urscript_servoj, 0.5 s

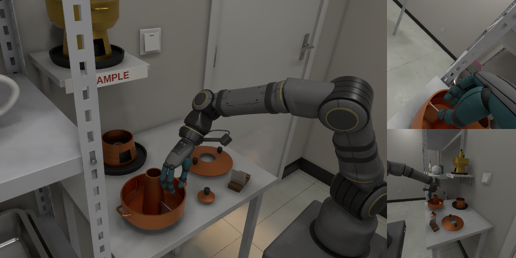R joints -72 23 -56 102 67 69 -95, 390 287 922, -9 9 -99, 4 100 8, 17, tips 13 25 105, 18 54 106, 3 54 106. Torso joints 441. Base. Camera -37 712 1427, 58 -65 -49, -71 -70 7
servoj([-1.2549, 0.4054, -0.9845, 1.7790, 1.1629, 1.2128, -1.6595])
rq_move(203)
set_thumb([0.013, 0.025, 0.105])
set_index([0.018, 0.054, 0.106])
set_middle([0.003, 0.054, 0.106])
set_torso([0.441])
set_base([0.000, 0.000, 0.0000])

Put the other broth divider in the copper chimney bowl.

servoj([-1.0909, 0.2442, -1.1036, 1.8964, 0.9838, 1.4523, -1.9233])
rq_move(202)
set_middle([0.003, 0.053, 0.106])
set_base([0.000, 0.000, 0.0001])
